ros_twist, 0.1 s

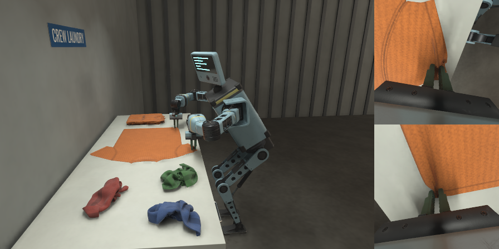R 457 -276 814, 1 0 -100, 100 1 1, 12. L 340 232 815, 0 0 -100, -100 0 0, 12. Base. Camera 452 1854 1489, -4 -95 -29, -100 5 -2

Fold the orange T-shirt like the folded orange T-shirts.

right_twist: {linear: {x: 0.019, y: -0.002, z: 0.000}, angular: {x: 0.01, y: 0.03, z: -0.02}}
right_gripper: {position: 0.006}
left_twist: {linear: {x: 0.018, y: 0.002, z: -0.004}, angular: {x: 0.00, y: 0.00, z: 0.00}}
left_gripper: {position: 0.006}
cmd_vel: {linear: {x: 0.000, y: 0.000}, angular: {z: 0.00}}
